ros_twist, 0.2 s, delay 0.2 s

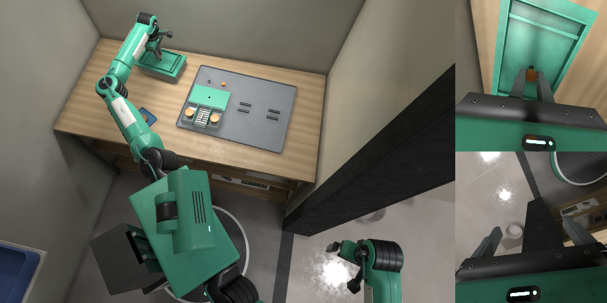R 434 -334 1092, 0 0 -100, -53 85 0, 110. L 324 894 902, 1 0 -100, -73 -68 0, 20. Base. Camera 111 -166 2014, 19 34 -92, 85 -52 -1

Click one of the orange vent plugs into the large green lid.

right_twist: {linear: {x: 0.000, y: 0.000, z: 0.000}, angular: {x: 0.00, y: 0.00, z: 0.00}}
right_gripper: {position: 0.110}
left_twist: {linear: {x: 0.000, y: 0.000, z: -0.015}, angular: {x: 0.00, y: 0.00, z: 0.00}}
left_gripper: {position: 0.000}
cmd_vel: {linear: {x: 0.000, y: 0.000}, angular: {z: 0.00}}
